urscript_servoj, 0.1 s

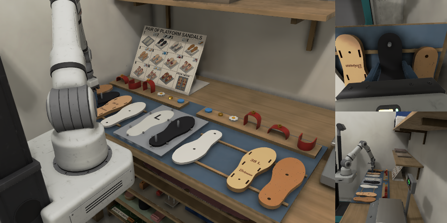R joints -50 43 104 0 33 49, 402 414 793, 0 1 -100, -1 100 1, 60. Torso joints 465. Base. Camera -320 -633 1390, 68 56 -48, 62 -78 -3
servoj([-0.8789, 0.7459, 1.8089, 0.0068, 0.5823, 0.8586])
rq_move(115)
set_torso([0.465])
set_base([0.000, 0.000, 0.0000])

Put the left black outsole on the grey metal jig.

servoj([-0.8720, 0.7089, 1.8251, 0.0050, 0.6023, 0.8531])
rq_move(138)
set_base([0.000, 0.000, 0.0001])
